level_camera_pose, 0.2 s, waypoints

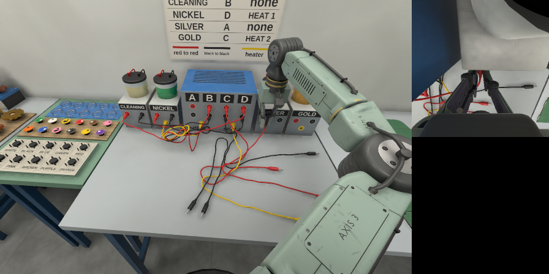R 217 416 556, 0 100 4, 100 0 -6, 11. Base. Camera 1301, 0 66 75, 100 0 0
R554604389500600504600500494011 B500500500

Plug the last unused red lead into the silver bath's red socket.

R554604389500600505600500494021
